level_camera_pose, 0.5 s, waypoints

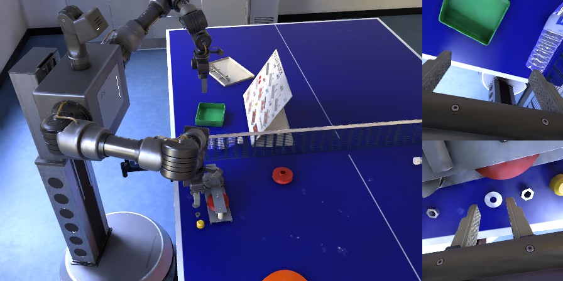R -70 1118 1046, 0 100 0, 15 0 -99, 38. L -50 924 1548, -1 100 0, 15 0 -99, 110. Camera 1160, -1 63 78, 100 1 0
R483780512500600500515500401038 L488731637499600500515500401110

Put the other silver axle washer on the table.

R491761524
